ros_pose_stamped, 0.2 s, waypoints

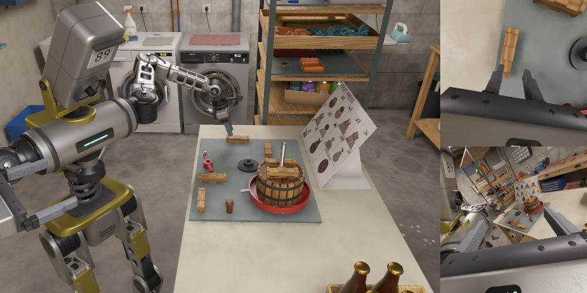R 320 -214 413, 8 99 -7, 96 -9 -25, 110. L 83 643 74, 25 19 -95, 60 -80 0, 37. Base. Camera 915 -430 836, -54 65 -53, 77 64 0
right_pose: {position: {x: 0.3196, y: -0.2136, z: 0.4130}, orientation: {x: -0.596, y: -0.423, z: -0.438, w: 0.523}}
right_gripper: {position: 0.1100}
left_pose: {position: {x: 0.0834, y: 0.6432, z: 0.0735}, orientation: {x: -0.936, y: -0.314, z: -0.151, w: 0.050}}
left_gripper: {position: 0.0367}
base: {forward: 0.0000, left: 0.0000, turn_left: 0.000}

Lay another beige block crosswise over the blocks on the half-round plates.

right_pose: {position: {x: 0.3196, y: -0.2135, z: 0.4129}, orientation: {x: -0.596, y: -0.423, z: -0.438, w: 0.523}}
left_pose: {position: {x: 0.0689, y: 0.6522, z: 0.0675}, orientation: {x: -0.936, y: -0.314, z: -0.151, w: 0.052}}
base: {forward: -0.0003, left: 0.0000, turn_left: 0.000}
